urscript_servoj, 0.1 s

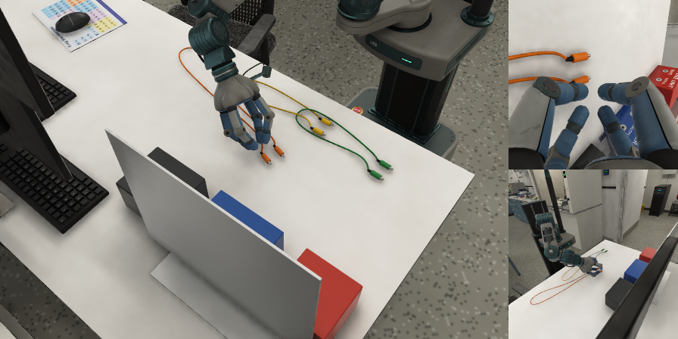R joints 21 5 47 84 -62 39 -11, 672 -10 61, 18 68 -71, 81 31 50, 25, tips 0 -22 158, 22 0 157, 0 22 158, -22 0 157. Torso joints 539. Camera 1213 536 994, -41 -42 -81, -68 73 -4
servoj([0.3646, 0.0920, 0.8228, 1.4705, -1.0850, 0.6777, -0.1943])
rq_move(215)
set_thumb([0.000, -0.022, 0.158])
set_index([0.022, 0.000, 0.157])
set_middle([0.000, 0.022, 0.158])
set_ring([-0.022, 0.000, 0.157])
set_torso([0.539])

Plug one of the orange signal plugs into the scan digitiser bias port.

servoj([0.3698, 0.0968, 0.8937, 1.5253, -1.1142, 0.5722, -0.2767])
rq_move(214)
set_index([0.022, 0.000, 0.158])
set_ring([-0.022, 0.000, 0.158])
